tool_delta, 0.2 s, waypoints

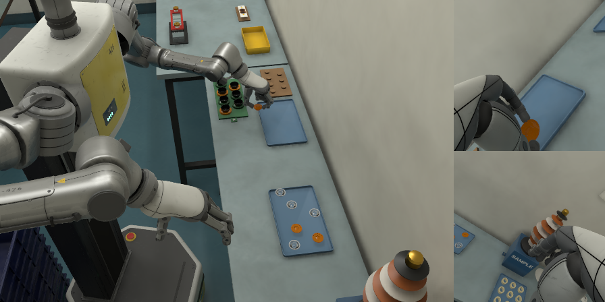R -84 679 466, 5 100 0, 100 -5 2, 104, tips 9 -10 133, 25 112 135, 7 113 135, -11 113 131. L 85 1036 1248, 5 100 -2, -97 5 22, 16, tips 16 -28 122, 18 -73 123, 7 -48 72, -11 -45 64. Base. Camera 1920, -2 71 70, 100 3 0

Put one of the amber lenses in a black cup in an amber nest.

R500500500 L451533500500499490485t500496499i501504499m500500501r500500500 B500500500
